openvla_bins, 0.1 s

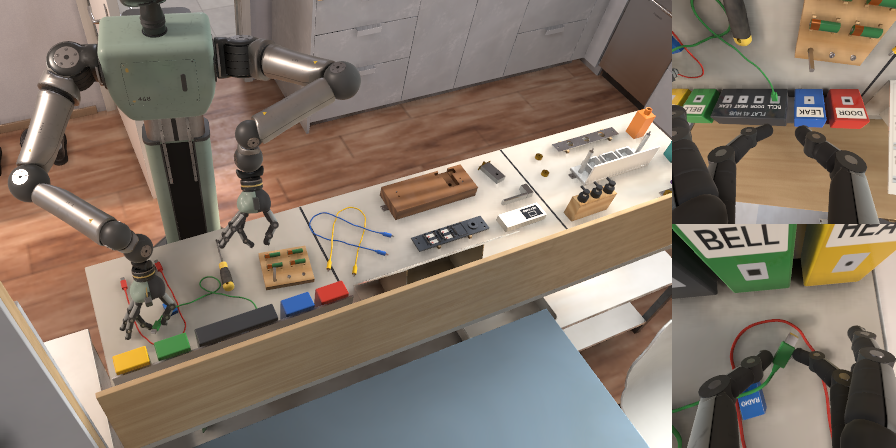R -502 275 1689, 8 91 42, -92 23 -32, 22, tips 0 -22 143, 23 78 145, 0 18 146, -23 87 141. L -215 47 1687, 8 96 27, 96 -15 25, 25, tips 0 22 145, 23 -102 129, 0 -20 146, -23 -102 129. Base. Camera 1558, 7 -63 -77

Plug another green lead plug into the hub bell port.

128 128 127 128 128 128 44 128 128 128 128 128 128 128 128 128 128 128 128 128 128 128 128 128 128 52 128 128 128 128 128 128 128 128 128 128 128 128 128 128 128
